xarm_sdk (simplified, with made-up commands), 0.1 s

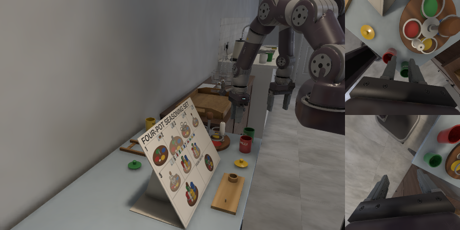R 258 -252 172, 0 0 -100, 68 73 0, 76. L 396 -67 148, 0 1 -100, 72 -69 0, 34. Base. Camera 60 983 582, 51 -78 -37, -84 -55 1
right.set_servo_cartesian([257.5, -251.5, 172.2, -180.0, 0.0, 137.2])
right.set_gripper_position(688)
left.set_servo_cartesian([395.8, -67.4, 148.2, -179.8, -0.4, 46.3])
left.set_gripper_position(305)
base.move(0.0, 0.0, 0.0)

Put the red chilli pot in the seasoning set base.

right.set_servo_cartesian([257.5, -251.5, 172.3, -180.0, 0.1, 137.2])
left.set_servo_cartesian([360.0, -64.3, 140.4, -179.4, -0.1, 55.3])
left.set_gripper_position(667)
base.move(0.0, 0.1, 0.0)
